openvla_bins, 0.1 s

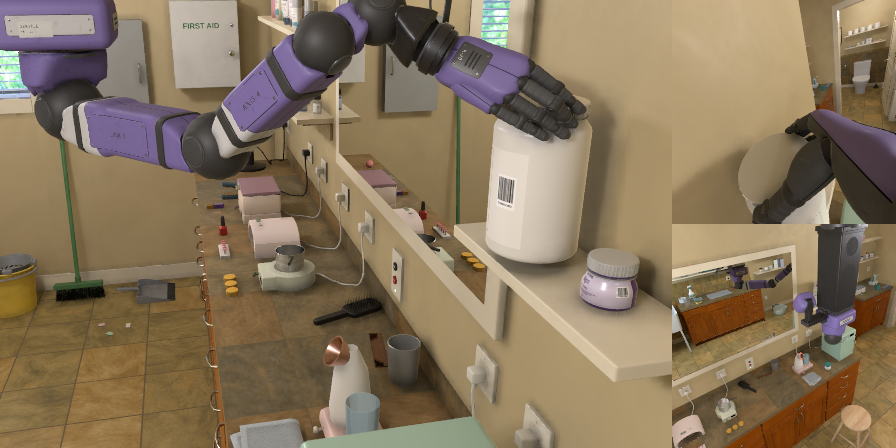R 257 -149 839, 72 43 55, 46 30 -84, 93, tips 15 -14 121, 21 103 119, 3 100 122, -13 102 120, -28 94 102. Base. Camera 925, 0 -94 -35

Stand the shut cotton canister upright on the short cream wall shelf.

132 130 133 128 128 127 234 128 128 128 128 128 128 128 128 128 128 128 128 128 128 128 128 128 128
